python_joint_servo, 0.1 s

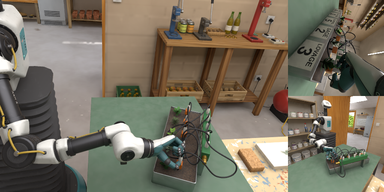R joints 14 40 91 42 -28 -71, 609 -493 102, 73 -54 -42, 63 76 12, 12, tips 17 28 107, 17 66 108, 6 44 76, -10 41 65, -21 39 59. Torso joints 349. Base. Camera 282 -960 701, 27 80 -54, 96 -26 9
arm.servo_j([0.246, 0.690, 1.585, 0.737, -0.490, -1.245])
arm.gripper.move(0.012)
arm.move_thumb(0.017, 0.028, 0.107)
arm.move_index(0.017, 0.066, 0.108)
arm.move_middle(0.006, 0.044, 0.076)
arm.move_ring(-0.010, 0.041, 0.065)
arm.move_little(-0.021, 0.039, 0.059)
torso.move(0.349)
base.move(0.000, 0.000, 0.000)

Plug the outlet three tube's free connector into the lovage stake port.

arm.servo_j([0.219, 0.695, 1.617, 0.704, -0.487, -1.202])
arm.gripper.move(0.025)
arm.move_thumb(0.016, 0.020, 0.107)
arm.move_index(0.017, 0.074, 0.108)
arm.move_ring(-0.010, 0.040, 0.066)
